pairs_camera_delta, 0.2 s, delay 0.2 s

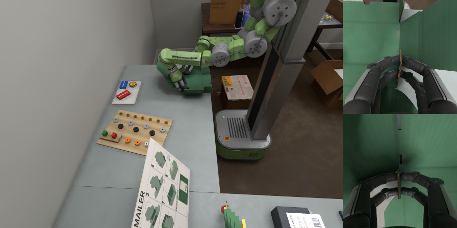R 96 -327 1396, -48 56 68, -8 74 -67, 1, tips 18 -10 130, 18 7 130, -18 8 131, -18 -9 131. L 81 -177 1240, 45 62 64, -5 74 -67, 0, tips 19 7 146, 18 -5 146, -18 -10 145, -18 2 144. Base. Camera 852, -8 -68 -73

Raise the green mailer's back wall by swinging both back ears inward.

R: position x=+0 y=+0 z=+0 rotation rx=+0.0 ry=-0.1 rz=+0.1 grip=+26 thumb thumb_x=+0 thumb_y=-15 thumb_z=+2 index index_x=+0 index_y=+16 index_z=+1 middle middle_x=+0 middle_y=+16 middle_z=+0 ring ring_x=+0 ring_y=-15 ring_z=+0 | L: position x=+0 y=+0 z=+0 rotation rx=-0.1 ry=-0.2 rz=+0.1 thumb thumb_x=+0 thumb_y=-31 thumb_z=-22 index index_x=+0 index_y=+41 index_z=-35 middle middle_x=+0 middle_y=+42 middle_z=-32 ring ring_x=+0 ring_y=-37 ring_z=-31 | base forward=+0 left=+0 turn_left=+0.0
